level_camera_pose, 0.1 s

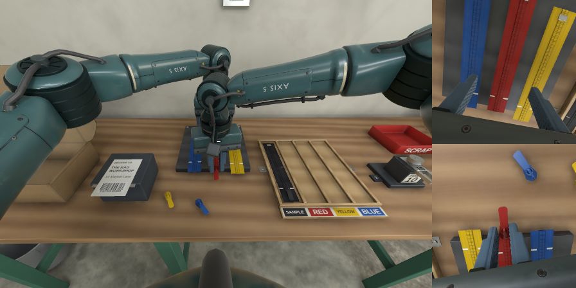R 1 332 311, 1 100 0, -99 1 -17, 17. L -5 302 435, -1 100 -1, 100 1 3, 77. Base. Head 0 39. Camera 1193, 0 63 78, 100 0 0
R500583328501600500401501483017 L499576359499600499600501503077 B500500500 E500500

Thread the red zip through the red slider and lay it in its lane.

R500588329501600500402501482015 L499575359499600500600501503074 E501500
